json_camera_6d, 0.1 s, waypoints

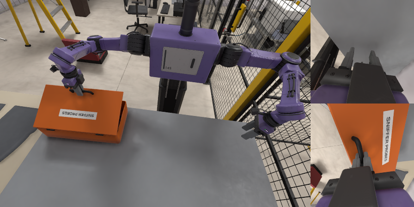R -399 -61 760, -4 61 79, -9 78 -62, 12. L 452 144 711, -35 55 76, -45 61 -65, 48. Base. Camera 1657, 4 -62 -78
{"right": {"position": [-0.399, -0.061, 0.760], "rotation": [0.995, 0.097, -0.021, -0.090, 0.783, -0.615], "gripper": 0.012}, "left": {"position": [0.452, 0.144, 0.711], "rotation": [0.824, 0.566, -0.035, -0.449, 0.613, -0.650], "gripper": 0.048}, "base": [0.000, 0.000, 0.000]}

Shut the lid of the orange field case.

{"right": {"position": [-0.402, -0.055, 0.793], "rotation": [0.996, 0.091, -0.014, -0.077, 0.740, -0.668], "gripper": 0.009}, "left": {"position": [0.451, 0.145, 0.710], "rotation": [0.822, 0.569, -0.038, -0.451, 0.607, -0.654], "gripper": 0.048}, "base": [0.000, 0.000, 0.001]}
